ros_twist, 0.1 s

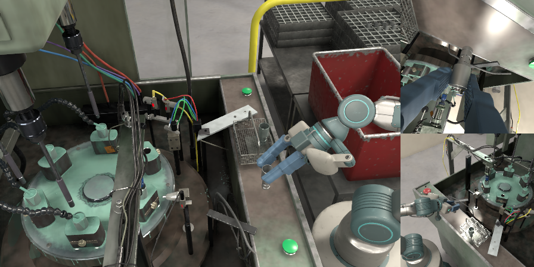R 339 -21 87, 76 14 -63, -19 98 -1, 29. Camera 515 519 751, -2 -73 -68, -100 7 -5

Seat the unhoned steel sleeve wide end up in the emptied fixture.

twist: {linear: {x: 0.171, y: -0.076, z: 0.125}, angular: {x: 0.00, y: 0.00, z: 0.00}}
gripper: {position: 0.019}
